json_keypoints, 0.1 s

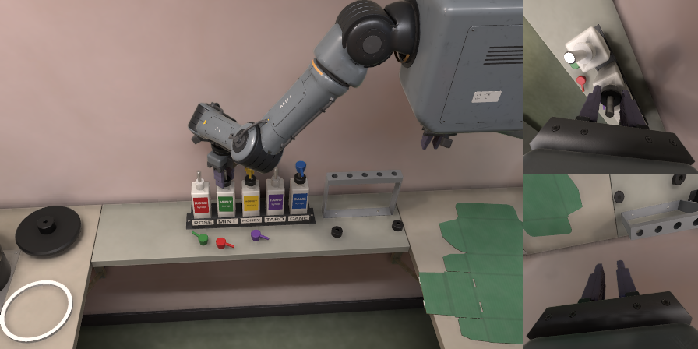R 304 -82 304, 26 1 -96, 0 100 1, 24. L 301 536 192, 0 0 -100, 77 -63 0, 35. Base. Camera -850 507 1336, 71 -5 -70, -7 -100 1
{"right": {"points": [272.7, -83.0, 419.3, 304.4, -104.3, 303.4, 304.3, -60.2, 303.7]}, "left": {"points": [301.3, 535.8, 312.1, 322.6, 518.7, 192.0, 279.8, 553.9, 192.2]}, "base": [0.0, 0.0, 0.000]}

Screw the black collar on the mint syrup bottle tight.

{"right": {"points": [272.7, -83.0, 419.2, 304.3, -104.4, 303.3, 304.3, -60.2, 303.6]}, "left": {"points": [301.3, 535.8, 312.1, 325.9, 513.4, 192.0, 276.5, 559.2, 192.2]}, "base": [-0.1, 0.2, 0.000]}
